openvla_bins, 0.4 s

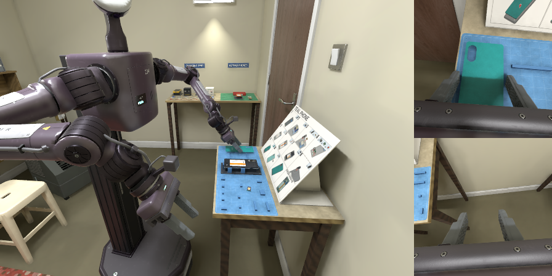R -38 196 455, 65 71 26, -10 42 -90, 50. L 183 50 1111, 66 70 27, -8 42 -90, 76. Base. Camera 535, -2 -91 -42

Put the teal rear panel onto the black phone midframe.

128 128 128 128 128 128 116 128 128 128 128 128 128 157 128 128 128
